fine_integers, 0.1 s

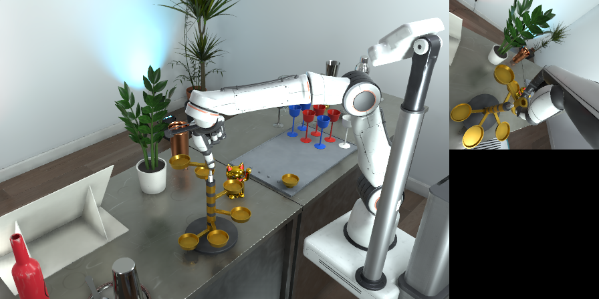R 458 361 324, -10 -20 -97, 91 -42 -1, 11, tips 21 43 176, 22 87 178, 10 64 89, -15 61 80, -31 59 72. Base. Camera -532 1072 1115, 67 -52 -53, -61 -79 0
45829,36068,32378,25327,16288,-2932,1115,2149,4306,17646,2180,8690,17848,959,6411,8861,-1465,6066,7965,-3100,5946,7247,0,0,0

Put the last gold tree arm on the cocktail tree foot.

45905,36045,32268,25426,16341,-2585,0,2516,7106,16744,2659,5885,16827,952,6411,8849,-1513,6120,7897,-3015,5893,7289,-8,-1,0
